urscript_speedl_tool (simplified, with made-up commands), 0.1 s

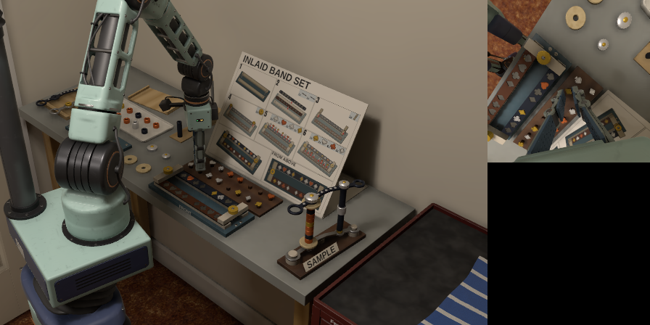R -118 1046 1551, 0 100 0, -19 0 98, 19. Base. Camera 1093, 0 56 83, 100 0 0

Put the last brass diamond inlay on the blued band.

speedl(in_tool([0.001, 0.002, 0.018, 0.00, 0.00, 0.00]), a=5)
rq_move(220)
set_base([0.000, 0.000, 0.00])
